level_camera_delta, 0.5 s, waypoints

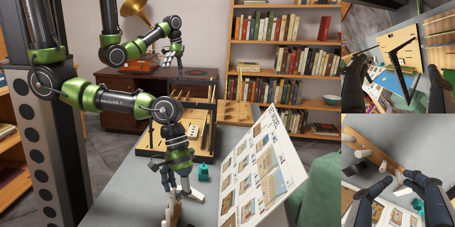R 12 473 584, -8 99 13, -54 -15 83, 22, tips 0 -20 145, 12 19 146, -12 19 146. L 16 280 1248, -12 83 -55, 51 52 68, 126, tips 0 75 146, 12 -74 147, -12 -75 147. Base. Camera 529, 0 38 93, 100 0 0

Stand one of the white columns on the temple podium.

R500501500500500500488t500507500i500494500m500493500 L500500500t500500500i500500500m500500500 B500500500
